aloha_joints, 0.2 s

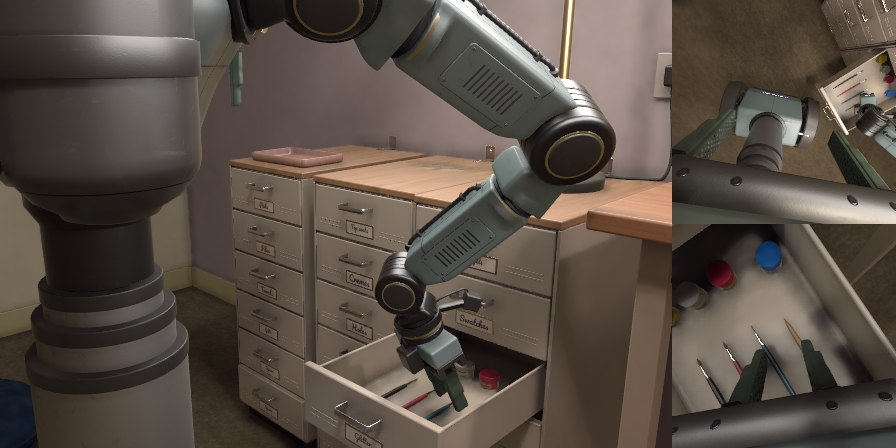R joints 39 57 -102 99 22 -64 140, 274 -397 44, 16 -37 -91, -89 -45 3, 41. L joints 97 11 -81 115 100 -97 105, 291 -21 489, 0 0 -100, 0 -100 0, 110. Torso joints 96. Camera -591 -284 530, 97 7 -25, 7 -100 -1
[1.686, 0.190, -1.406, 2.002, 1.753, -1.691, 1.833, 1.00, 0.683, 0.995, -1.781, 1.731, 0.392, -1.123, 2.443, 0.37, 0.096]

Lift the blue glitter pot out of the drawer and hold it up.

[1.686, 0.190, -1.406, 2.002, 1.753, -1.691, 1.833, 1.00, 0.673, 0.951, -1.747, 1.661, 0.389, -1.236, 2.525, 0.37, 0.096]
